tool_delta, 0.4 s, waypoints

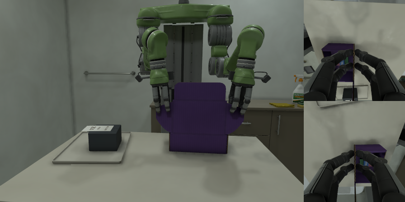R 42 169 825, 12 99 -1, 13 -1 99, 0, tips 18 -6 148, 18 10 148, -18 9 147, -18 -8 147. L 308 168 788, -12 99 1, -13 -1 -99, 0, tips 18 7 148, 18 -10 147, -18 -9 147, -18 8 147. Base. Camera 341, 0 17 99, 100 0 0

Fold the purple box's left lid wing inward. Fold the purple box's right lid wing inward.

R500502500501500505499t500515492i500479489m500481490r500518490 L500498500500500495499t500485492i500520490m500519490r500482491 B500500500
